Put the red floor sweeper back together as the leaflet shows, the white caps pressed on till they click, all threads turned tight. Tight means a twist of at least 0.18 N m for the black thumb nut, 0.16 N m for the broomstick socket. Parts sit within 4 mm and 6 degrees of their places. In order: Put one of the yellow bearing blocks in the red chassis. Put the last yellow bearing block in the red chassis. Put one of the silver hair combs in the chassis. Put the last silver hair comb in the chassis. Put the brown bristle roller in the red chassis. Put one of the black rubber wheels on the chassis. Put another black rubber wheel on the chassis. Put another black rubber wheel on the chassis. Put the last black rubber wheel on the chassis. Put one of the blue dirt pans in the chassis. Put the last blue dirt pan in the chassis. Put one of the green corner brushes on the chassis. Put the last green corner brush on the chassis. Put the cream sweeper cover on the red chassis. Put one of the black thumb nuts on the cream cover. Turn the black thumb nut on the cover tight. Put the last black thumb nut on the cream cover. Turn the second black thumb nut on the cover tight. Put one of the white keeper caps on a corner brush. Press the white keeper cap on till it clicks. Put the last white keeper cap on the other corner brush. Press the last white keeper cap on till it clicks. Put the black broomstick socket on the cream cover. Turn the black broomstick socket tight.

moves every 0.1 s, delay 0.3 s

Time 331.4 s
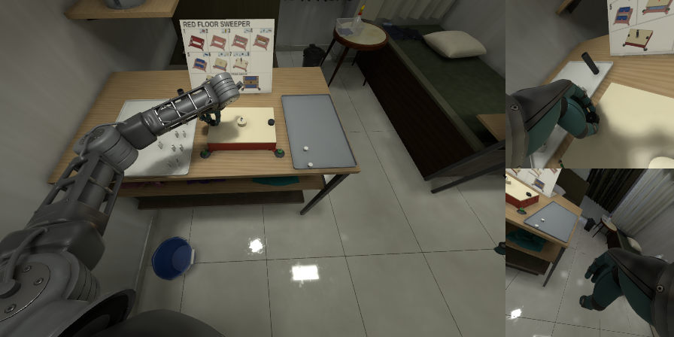C561 R623588248500600500520500598036t515521624i524572626m506572625r490541566e608559137 L455628379500600499589500453019t515469624i524435624m506435625r490459563e405587313 E529561

Lr500500497
L499498501
L499497501r500499497
hold
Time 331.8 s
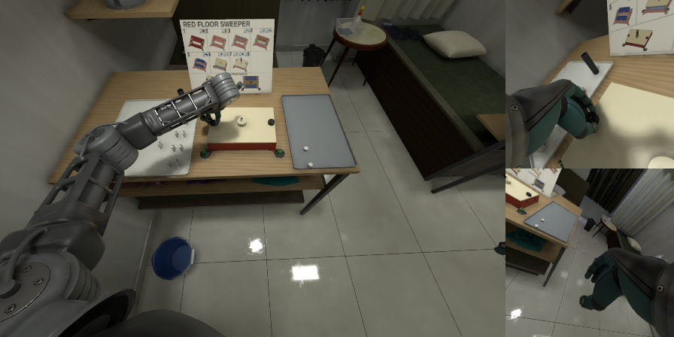C561 R623588248500600500520500598036t515521624i524572626m506572625r490541566e608559137 L455628379500600500588500453019t515469624i524435625m506435624r490459560e405587313 E529561

hold
L499498501500509500500r500499499
L499498500500518500500
L499497500500522500500
